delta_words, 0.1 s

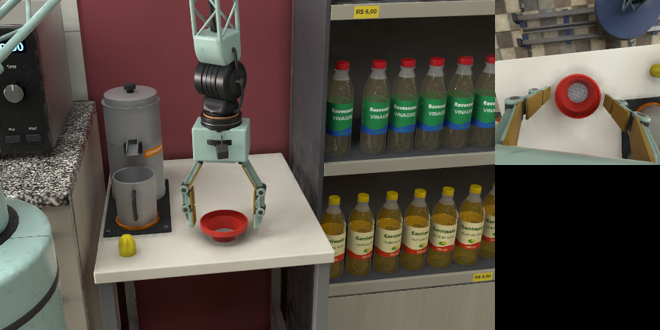R -60 662 1210, 0 100 0, -100 0 9, 136. Camera 703, 0 40 92, 100 1 0

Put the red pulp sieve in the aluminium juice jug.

R right 0 close 40
